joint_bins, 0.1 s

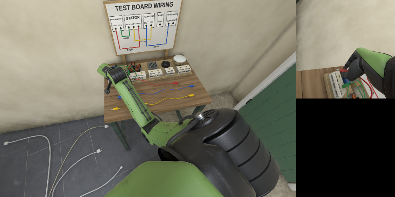R joints 24 2 100 -63 -22, 663 -188 111, 43 -26 -86, 89 29 35, 2, tips 15 35 124, 16 57 126, 7 45 64, -10 42 57. Torso joints 637. Base. Camera 107 -46 613, 46 -37 -81, -63 -78 0

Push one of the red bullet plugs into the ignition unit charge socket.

129 128 126 134 108 0 128 128 128 128 129 129 128 128 128 128 128 128 128 128 128 128
